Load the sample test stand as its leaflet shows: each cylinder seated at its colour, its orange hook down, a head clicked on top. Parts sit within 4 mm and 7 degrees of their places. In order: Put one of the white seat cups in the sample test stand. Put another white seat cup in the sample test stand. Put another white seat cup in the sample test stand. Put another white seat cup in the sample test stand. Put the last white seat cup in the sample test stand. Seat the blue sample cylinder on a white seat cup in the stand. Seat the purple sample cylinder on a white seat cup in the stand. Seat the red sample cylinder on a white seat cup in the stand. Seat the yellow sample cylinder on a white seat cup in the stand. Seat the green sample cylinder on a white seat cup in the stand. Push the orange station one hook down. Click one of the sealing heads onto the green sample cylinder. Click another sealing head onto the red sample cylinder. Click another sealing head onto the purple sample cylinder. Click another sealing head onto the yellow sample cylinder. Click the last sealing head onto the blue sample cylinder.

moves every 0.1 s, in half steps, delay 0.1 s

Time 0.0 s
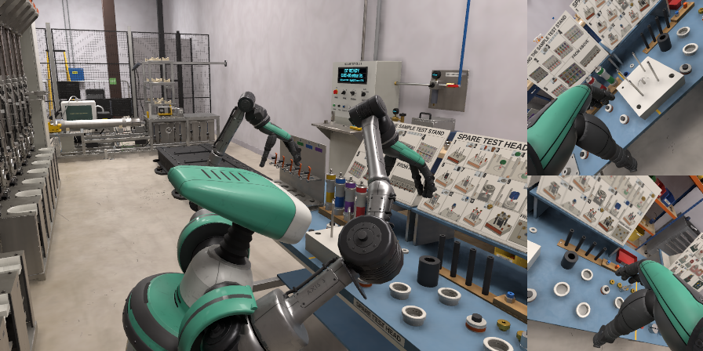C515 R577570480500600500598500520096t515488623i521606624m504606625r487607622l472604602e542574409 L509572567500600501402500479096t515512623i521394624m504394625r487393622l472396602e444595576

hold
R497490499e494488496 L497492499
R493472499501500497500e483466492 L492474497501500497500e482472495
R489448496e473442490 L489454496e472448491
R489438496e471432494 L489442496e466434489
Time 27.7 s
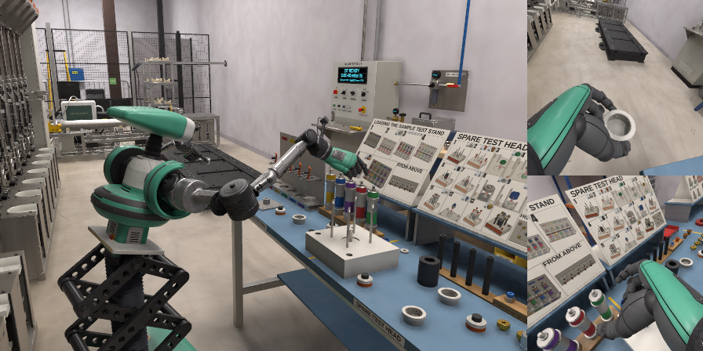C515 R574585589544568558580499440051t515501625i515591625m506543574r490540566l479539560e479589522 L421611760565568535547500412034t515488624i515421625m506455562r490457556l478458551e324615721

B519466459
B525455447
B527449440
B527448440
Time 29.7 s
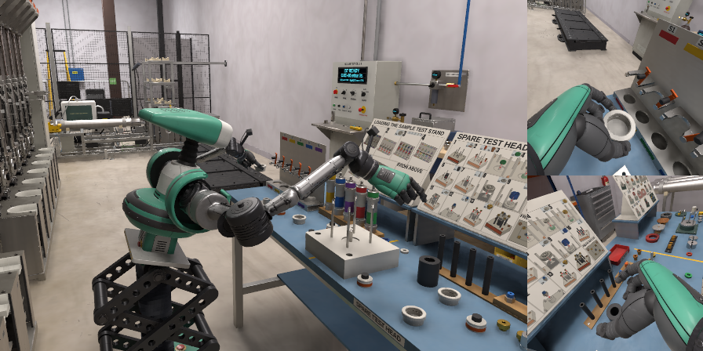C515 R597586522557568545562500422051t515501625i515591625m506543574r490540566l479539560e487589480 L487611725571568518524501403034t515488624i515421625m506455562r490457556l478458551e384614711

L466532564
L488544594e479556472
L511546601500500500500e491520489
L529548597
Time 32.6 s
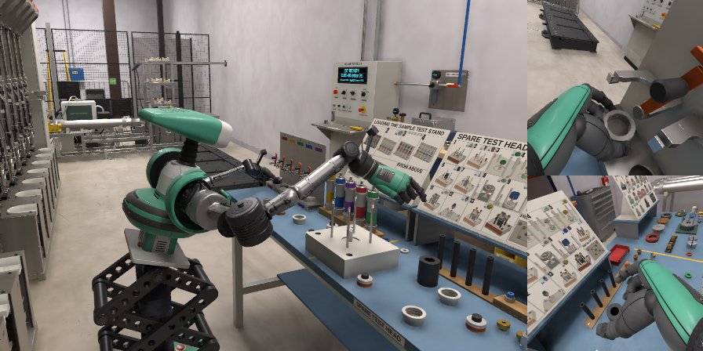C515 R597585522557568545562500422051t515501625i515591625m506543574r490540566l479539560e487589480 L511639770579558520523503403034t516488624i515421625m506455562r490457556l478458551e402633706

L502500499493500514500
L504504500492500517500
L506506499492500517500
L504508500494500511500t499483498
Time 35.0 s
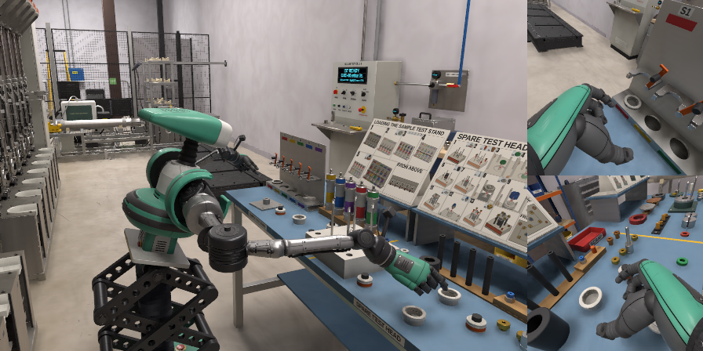C515 R602633487557568545562500422051t515501625i515591625m506543574r490540566l479539560e474602473 L485619739573568497495501400052t515499624i515408625m506456574r490459565l479460558e375630702

L528504408498538501500r500501501
L548516436498532501500
L551518468500524500500r500501501l501501501
L535512490
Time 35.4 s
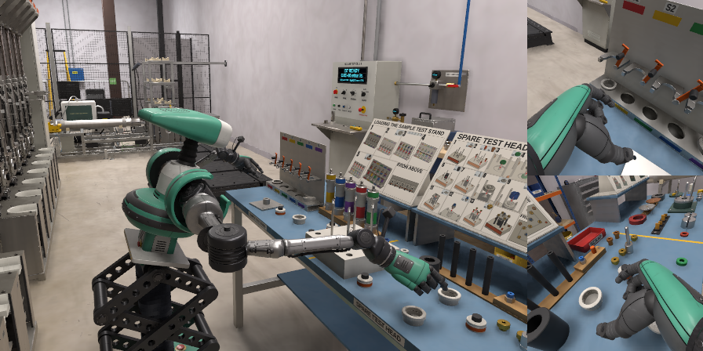C515 R602633487557568545562500422051t515501625i515591625m506543574r490540566l479539560e474602473 L492621724570569481474500403052t515499624i515408625m506456574r490460566l478461559e376630703

hold
hold
hold
L500500500
hold
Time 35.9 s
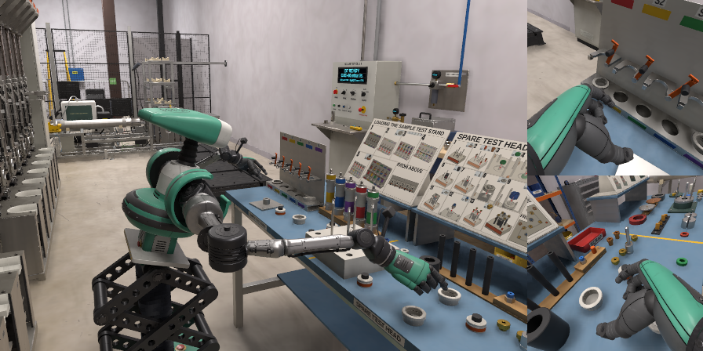C515 R602633487557568545562500422051t515501625i515591625m506543574r490540566l479539560e474602473 L494622724570568480472500404052t515499624i515408625m506456574r490460566l479461560e377629703

hold
L501500502
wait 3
R515510504
R535522510
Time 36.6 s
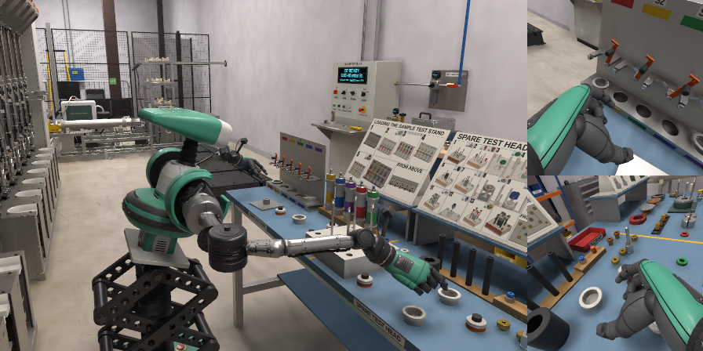C515 R602633487558568545562500421051t515501625i515591625m506543574r490540566l479539560e475602473 L494622724570568480472500404052t515499624i515408625m506456574r490460566l479461560e377629704

R556536516
R568544519
R565548523
R553546524500500500500
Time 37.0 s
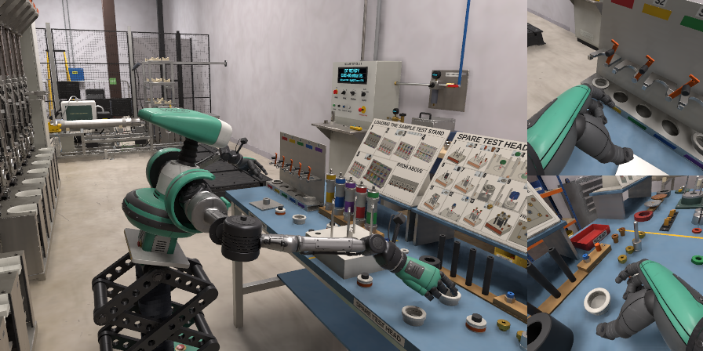C515 R613640490557568545562500422051t515501625i515591625m506543574r490540566l479539560e488596481 L494622724570568480472500404052t515499624i515408625m506456574r490460566l479461560e377629704

R536540521
R525530515
R512516508
hold
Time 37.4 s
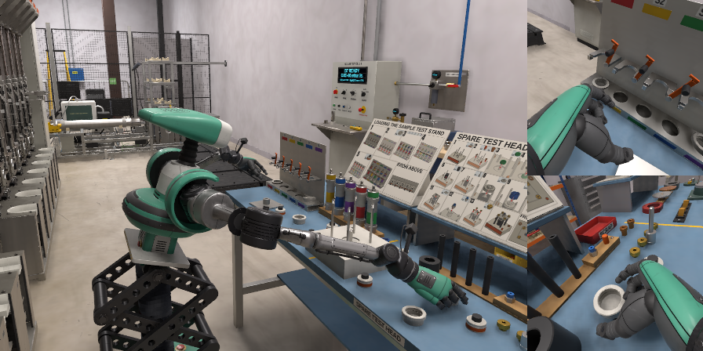C515 R620648494557568546562500422051t515501625i515591625m506543574r490540566l479539560e495595486 L495622724570568480472500404052t515499624i515408625m506456574r490460566l479461560e377629704

R500500500
hold
hold
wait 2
R499500498
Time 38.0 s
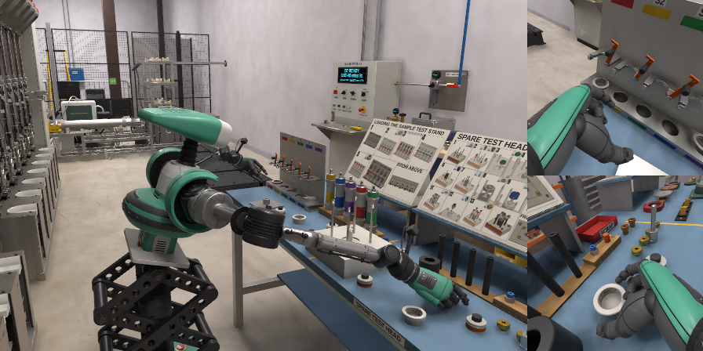C515 R620648494557568545562500422051t515501625i515591625m506543574r490540566l479539560e496595486 L494622724570568480472500404052t515499624i515408625m506456574r490460566l479461560e377629704

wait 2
R499498498t500505500i500494500
Rt500511500i500488500
Rt500511500i500487500
Rt500511500i500488500
Rt500510500i500489500
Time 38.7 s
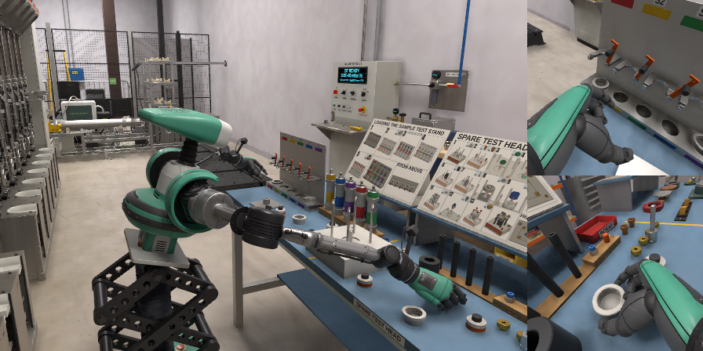C515 R620648494557568545562500422035t515511625i515579625m506543574r490540566l479539560e495595486 L494622724570568480472500404052t515499624i515408625m506456574r490460566l479461560e377629704

Rt500503500i500496500
Rt500509499i501490499m500500497r500500497l500500498
Rt501515498i502485497l501500497
Rm500500497r500500497
Rt501518498i502483497m500500497r500500497l501501497
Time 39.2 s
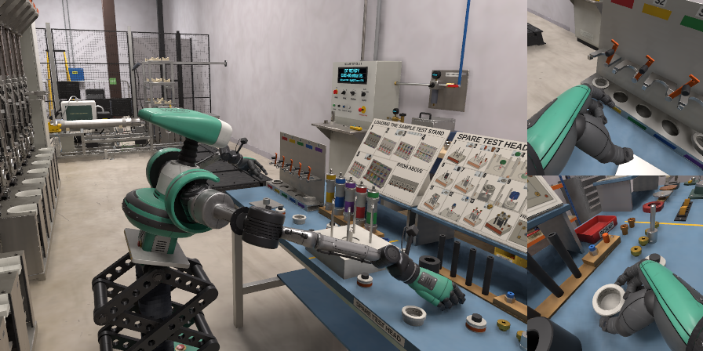C515 R620648494557568545562500422033t515512624i515576625m506543571r490540563l479539557e495595486 L495622724570568480472500404052t515499624i515408625m506456574r490460566l479461560e377629704

R500484500m500500497r500500497
R500458500m500500497r500500497l500500498
R500428500m500500497r500500497l500500498
R498404501500502500500
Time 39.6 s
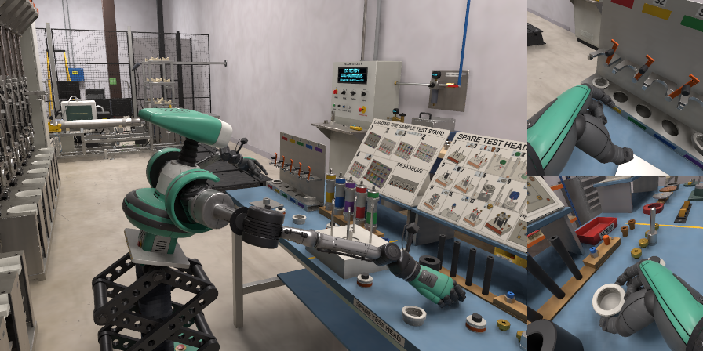C515 R621641494557568545562500422033t515512625i515576625m506543567r490540560l479540554e494594485 L495622724570568480472500404052t515499624i515408625m506456574r490460566l479461560e377629704

R497388499500504500500t502518498m500500497r500501497l500501498
R498382501500506500500
R498380501
R498380501500504500500m500501498r499501499l500501499
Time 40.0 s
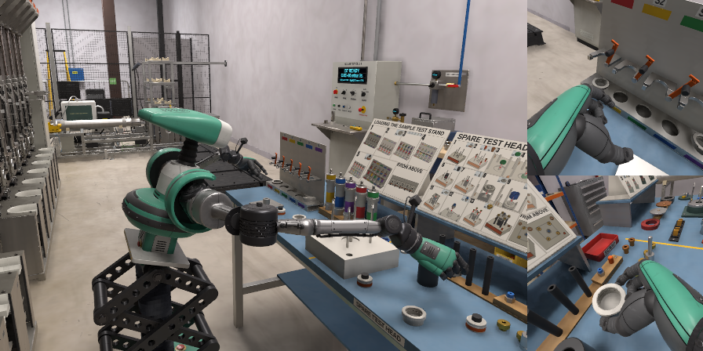C515 R620621494559568544560500420032t515512625i515576625m506544565r490541557l479541552e492591484 L494622724570568480472500404052t515499624i515408625m506456574r490460566l479461560e377629704

R498380501500506500500
R499380503500506500500
R493382510500506500500m500501499r500502499
R483388525500506500500
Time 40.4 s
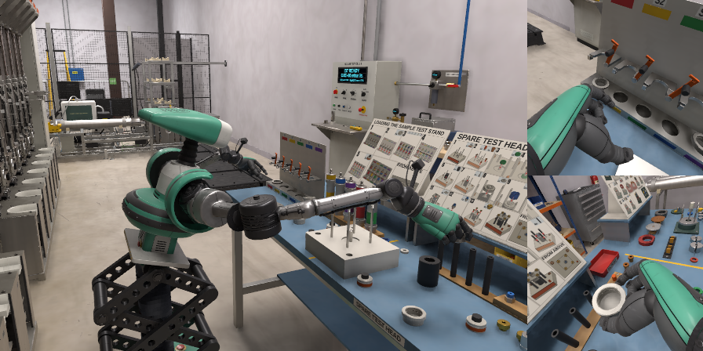C515 R620597494560568542557500418033t515513625i515576625m506545563r490542556l478542551e495585487 L495622724570568480472500404052t515499624i515408625m506456574r490460566l479461560e377629704

R468406550500508500500
R453434575500508500500
R442464590500506500500
R438486599500504500500
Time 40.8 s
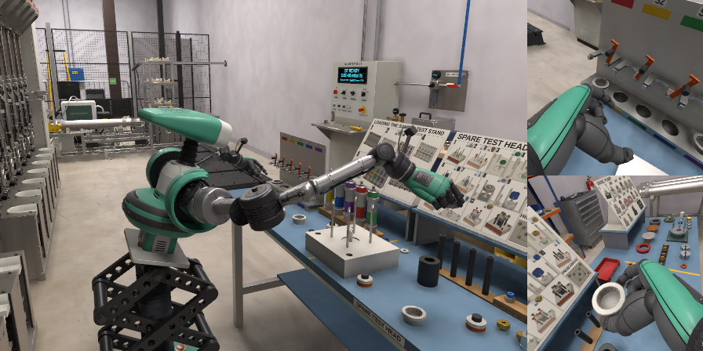C515 R612580507562568538552500415032t515514625i515576625m506545562r490543556l478542551e494582487 L494622724570568480472500404052t515499624i515408625m506456574r490460566l479461560e377629704

R436498600500504500500
R435502603500504500500
R435502603500506500500
R434504605
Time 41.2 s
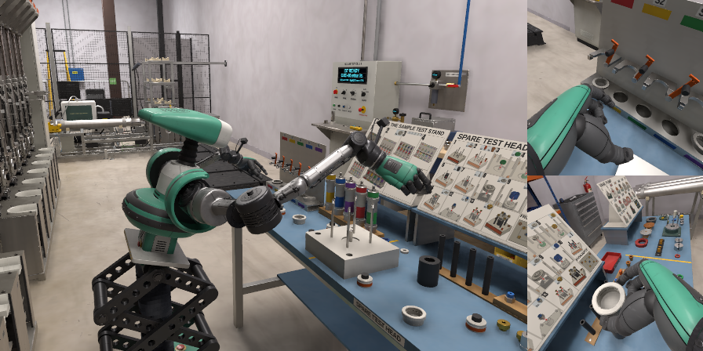C515 R600579524564568536550499413032t515514625i515576625m506545562r490543556l478542551e493583486 L495622724570568480472500404052t515499624i515408625m506456574r490460566l479461560e377629704

R434504605501504502500
R435502603501504502500e514472522
R435502603501504502500 Le496496502
R435502603501504502500
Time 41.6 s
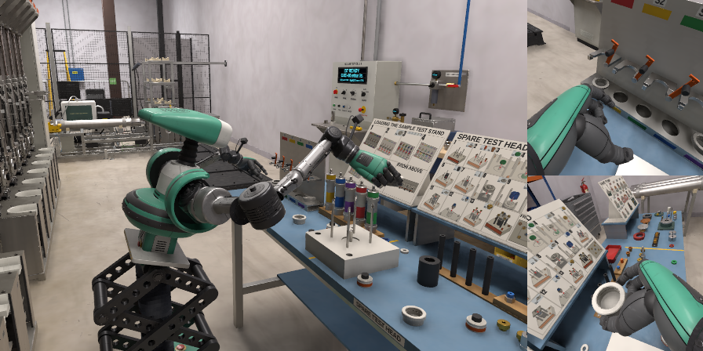C515 R586579547566568533546499411032t515514625i515576625m506545562r490543556l478542551e495578490 L495622724570568480472500404052t515499624i515408625m506456574r490460566l479461560e377628704

R434504605501504502500
R436504604501506502500
R436504604e528454560
R435502603501504502500e522446567
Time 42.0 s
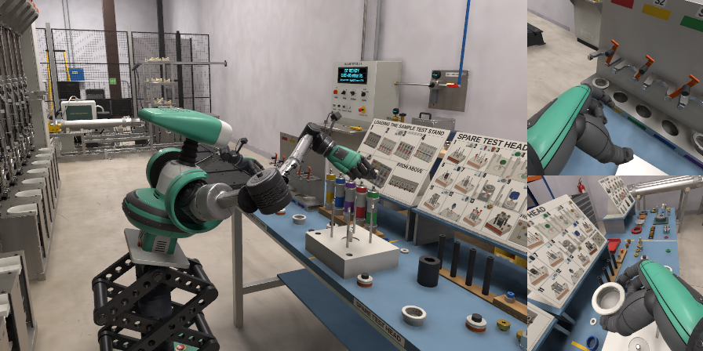C515 R574580565567568531542500409031t515514625i515576625m506545562r490543556l478542551e501570500 L495622724570568480472500404052t515499624i515408625m506456574r490460566l479461560e377628704

R432500602501504502500e521448574
R432502602499506503500e524456586
R437512602499506503500e521462589
R440526598501506502500e513462591
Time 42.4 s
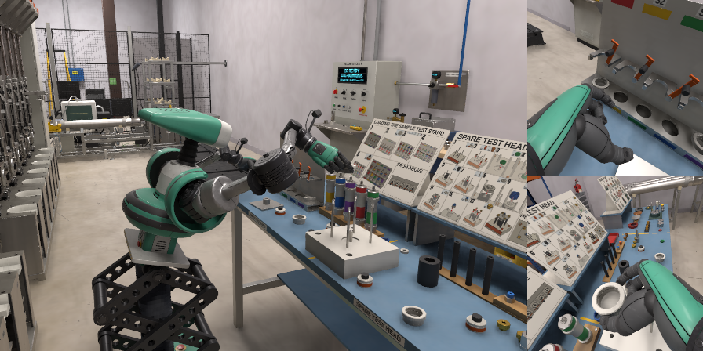C515 R561580585568568528539500408031t515514625i515576625m506545562r490543556l478542551e505561516 L494622724570568480472500404052t515499624i515408625m506456574r490460566l479461560e377628704

R448552583500504500500e503462582
R461578560500506500500e499470564 L499498498
R478602534501506502500e503488549
R491612513501506502500e515512533
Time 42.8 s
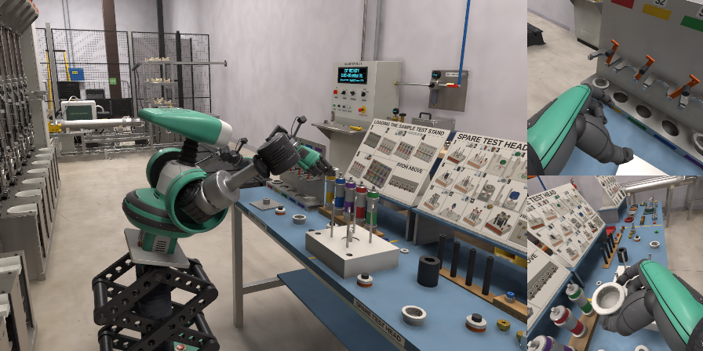C515 R552592600569568525535499406031t515514625i515576625m506545562r490543556l478542551e506555530 L494622724570568480472500404052t515499624i515408625m506456574r490460566l479461560e377628704

R497602503e521526521
R500580500500502500500e518526516
R500552500
hold
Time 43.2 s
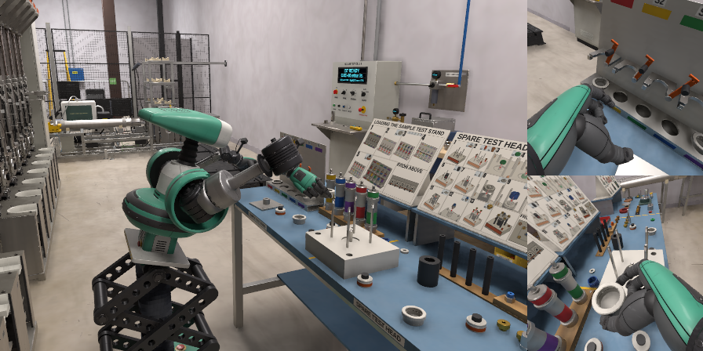C515 R551611601570568523532499405031t515514625i515576625m506545562r490543556l478542551e509560534 L495622724570568480472500404052t515499624i515408625m506456574r490460566l479461560e377628704

R497504499501500502500
R497498499
hold
hold
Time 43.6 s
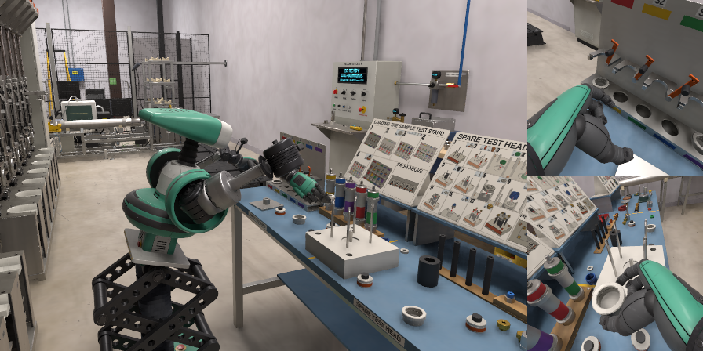C515 R551612601569568523532500405031t515514625i515576625m506545562r490543556l478542551e510560534 L494622724570568480472500404052t515499624i515408625m506456574r490460566l479461560e377628704

B499504503
B497512507
B494522512
B492531517
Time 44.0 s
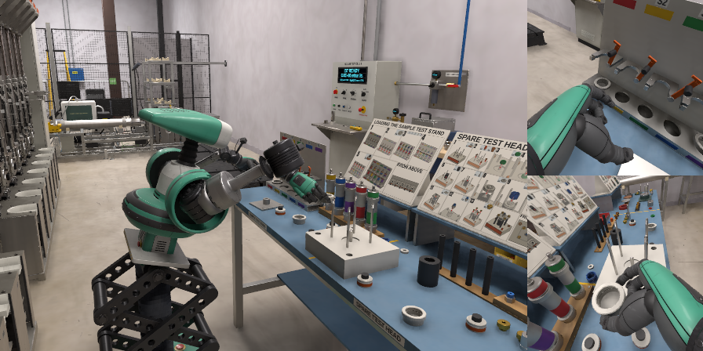C515 R550613604569569525533500406031t515514625i515576625m506545562r490543556l478542551e508560539 L491622727570569481473500404052t515499624i515408625m506456574r490460566l479461560e372628707

B490538522
B488545526
B486550529
B485554531
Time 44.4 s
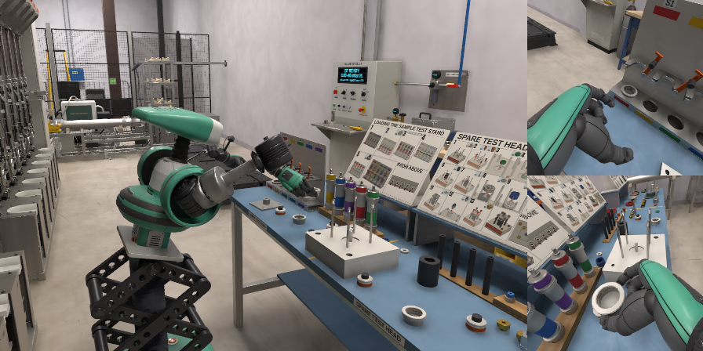C515 R537613627567568529539500408031t515514625i515576625m506545562r490543556l478542551e499560561 L471622746571569485479500402052t515499624i515408625m506456574r490460566l479461560e352628718

B485555532
B485555532
B485554531
B485551529
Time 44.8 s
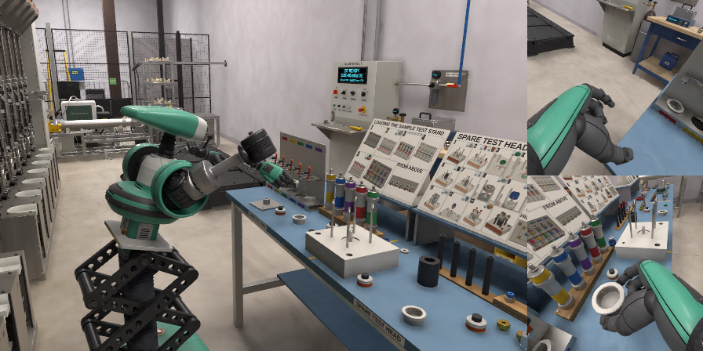C515 R518612656564568534547500412031t515514625i515576625m506545562r490543556l478542551e486560587 L442622769573568491488500401052t515499624i515408625m506456574r490460566l479461560e326628731

B487547526
B489540523
B492533519
B494524514
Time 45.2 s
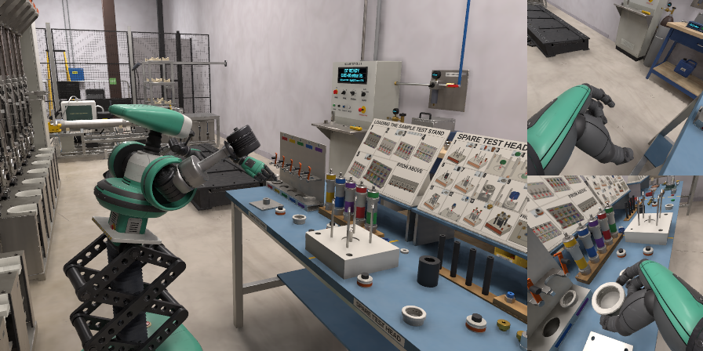C515 R500612679562568539553500415031t515514625i515576625m506545562r490543556l478542551e474560605 L416622786573568496495500400052t515499624i515408625m506456574r490460566l479461560e305628738

B496515509
hold
hold
hold
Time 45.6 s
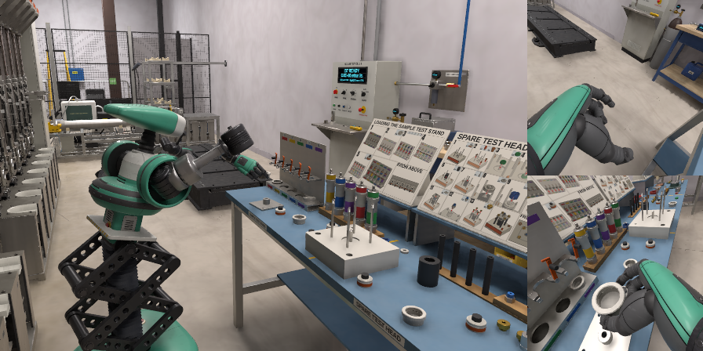C515 R495612685561568540555500417031t515514625i515576625m506545562r490543556l478542551e472560610 L409622790573568498497500400052t515499624i515408625m506456574r490460566l479461560e300628740

hold
hold
hold
hold
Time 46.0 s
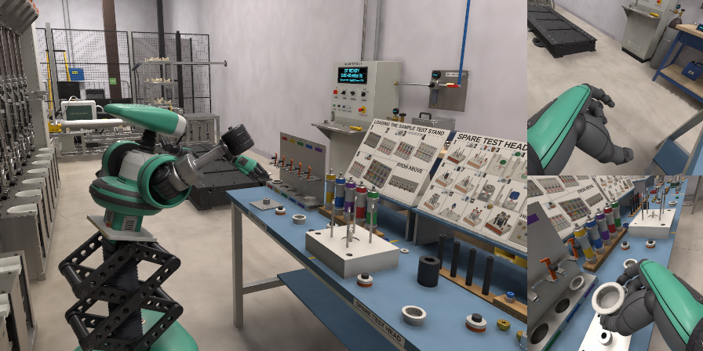C515 R495612685561568540555500417031t515514625i515576625m506545562r490543556l478542551e472560610 L409622790573568498497500400052t515499624i515408625m506456574r490460566l479461560e300628740

hold
hold
hold
R516508510
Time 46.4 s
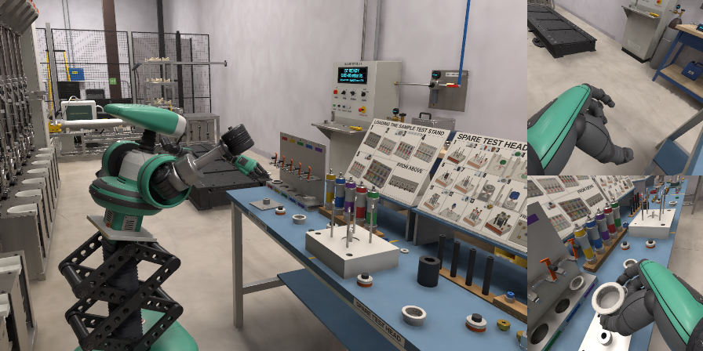C515 R495612685561568540555500417031t515514625i515576625m506545562r490543556l478542551e472560609 L409622790573568498497500400052t515499624i515408625m506456574r490460566l479461560e300628740

R532520523
R552536538
R565544545
R571552549
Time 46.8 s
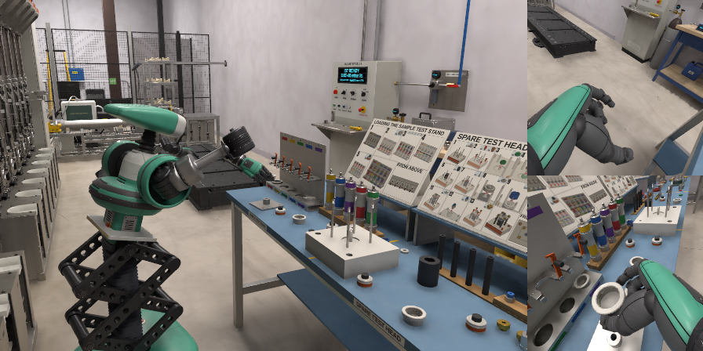C515 R504619691561569540555500416031t515515624i515576625m506545562r490543556l478542551e473564615 L409622790573568498497500400052t515499624i515408625m506456574r490460566l479461560e300628740

R571556549
R566560547502498499500
R559560543
R546550534
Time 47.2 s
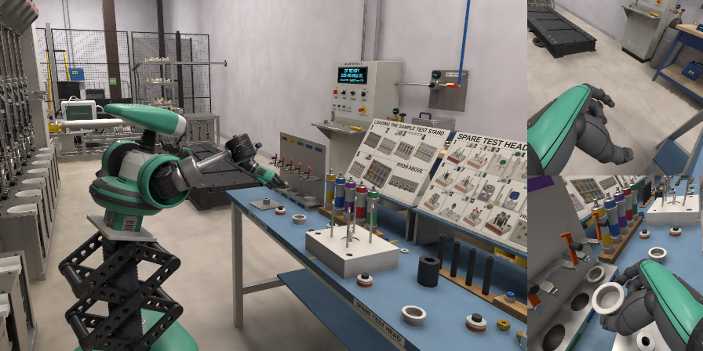C515 R517631701561569540555500417031t515515624i515576625m506545562r490543556l478542551e474573624 L409622790573568498497500400052t515499624i515408625m506456574r490460566l479461560e300628740

R532536523500498500500
R517518512
hold
hold
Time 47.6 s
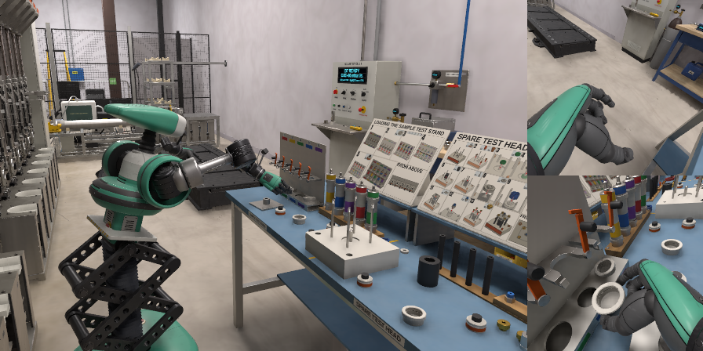C515 R522636704560569541556500417031t515515624i515576625m506545562r490543556l478542551e474576627 L409622790573568498497500400052t515499624i515408625m506456574r490460566l479461560e300628740

hold
R508504503504500494500
R516510506508500490500
R527516510515500484500
R535516515518498481500
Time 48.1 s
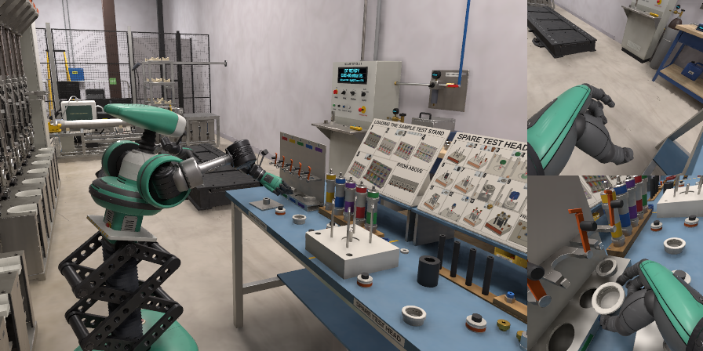C515 R524637705563564543556500417031t515515624i515576625m506545562r490543556l478542551e474578628 L409622790573568498497500400052t515499624i515408625m506456574r490460566l479461560e300628740

R544516519514498483500
R552510522509500487500
R549504519507500492500
R538502516
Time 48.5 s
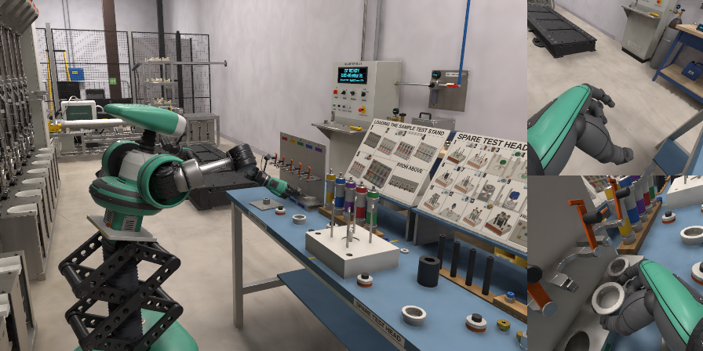C515 R535639710570552549556502417031t515515624i515576625m506545562r490543556l478542551e474583632 L409622790573568498497500400052t515499624i515408625m506456574r490460566l479461560e300628740

R521502508501500497500
R508502503
R500504500
R499506498
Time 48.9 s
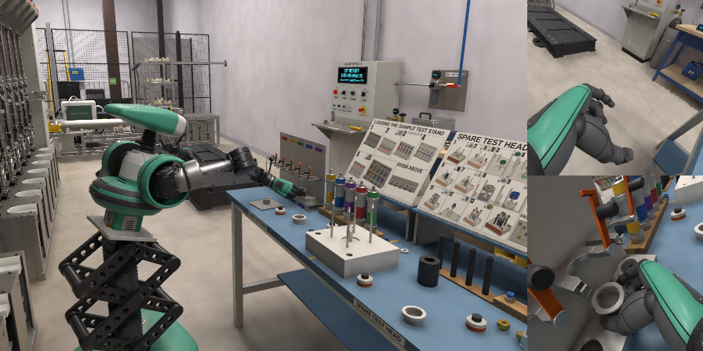C515 R538640711570551549556502417031t515515624i515576625m506545562r490543556l478542551e473585633 L409622790573568498497500400052t515499624i515408625m506456574r490460566l479461560e300628740

R499506498
R497506499
R495504498
R492502497
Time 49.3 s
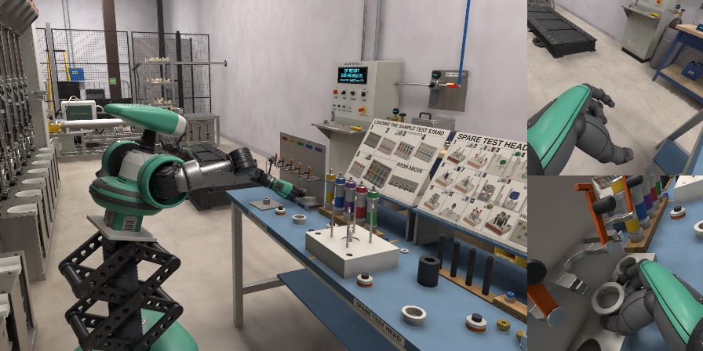C515 R537641711570551549556502417031t515515624i515576625m506545562r490543556l478542551e473585633 L409622790573568498497500400052t515499624i515408625m506456574r490460566l479461560e300628740

R497500497497500508500
R500500500493500514500
R503500503493500519500t501515497i502483497
R502502504493500519500
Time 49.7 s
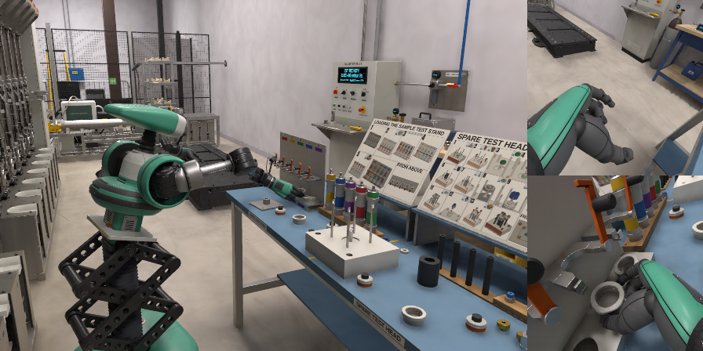C515 R537642710566558547556503417029t516516624i516575625m506545562r490543556l478542551e474585633 L409622790573568498497500400052t515499624i515408625m506456574r490460566l479461560e300628740

R503504501
hold
hold
hold
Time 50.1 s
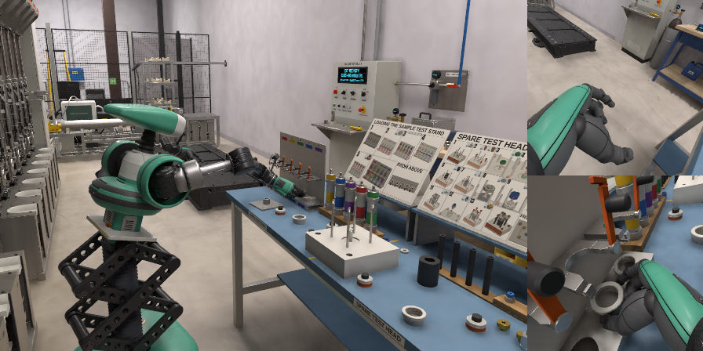C515 R537642710564562546556504417029t516516624i517574625m506545562r490543556l478542551e473585633 L409622790573568498497500400052t515499624i515408625m506456574r490460566l479461560e300628740

R501504502496500502500
R501504502494500501500
R501504502493500499500
R501504502493498499500
hold
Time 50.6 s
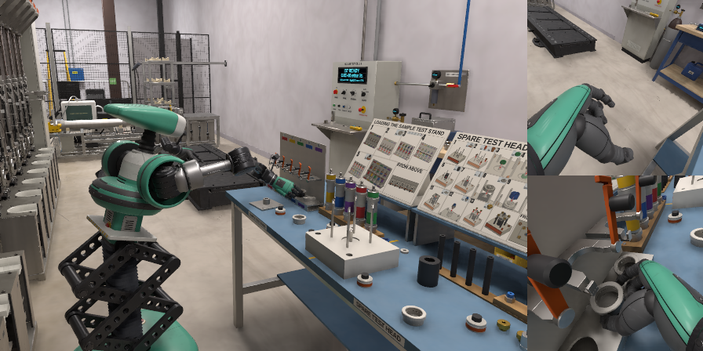C515 R537642710564564543556500417029t517516624i516575625m506545562r490543556l478542551e473585635 L409622790573568498497500400052t515499624i515408625m506456574r490460566l479461560e300628740

hold
R499498498
R496494495
R490494493
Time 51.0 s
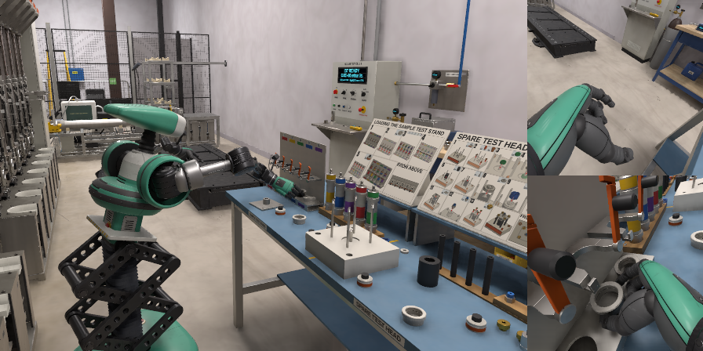C515 R537642710563565543557499418029t517516624i516575625m506545562r490543556l478542551e473585634 L409622790573568498497500400052t515499624i515408625m506456574r490460566l479461560e300628740

R486494493
R489500494e499490498
R494502496
R497504499
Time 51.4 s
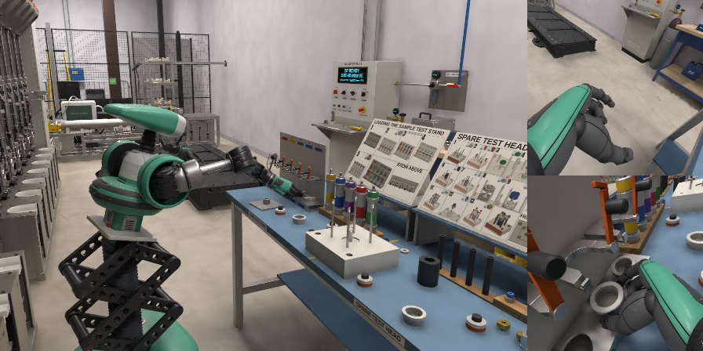C515 R535642709563564543556499417029t516516624i516575625m506545562r490543556l478542551e473583633 L409622790573568498497500400052t515499624i515408625m506456574r490460566l479461560e300628740

hold
R499504498
hold
hold
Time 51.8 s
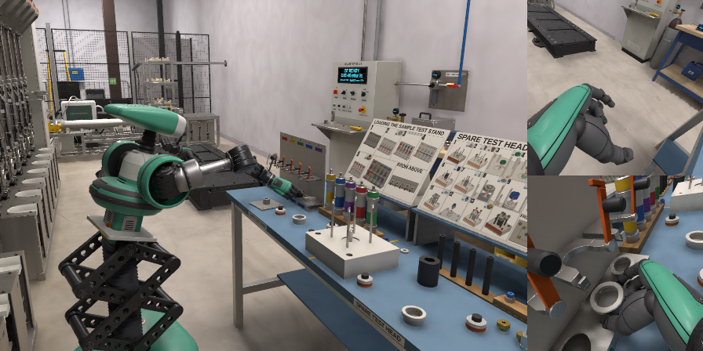C515 R535642709564564543556499417029t516516624i516574625m506545562r490543556l478542551e473583633 L409622790573568498497500400052t515499624i515408625m506456574r490460566l479461560e300628740

R500502500t500512499i500488498
Rt500504500i500496500
R500500500t500499500i500501500
Rt500499500
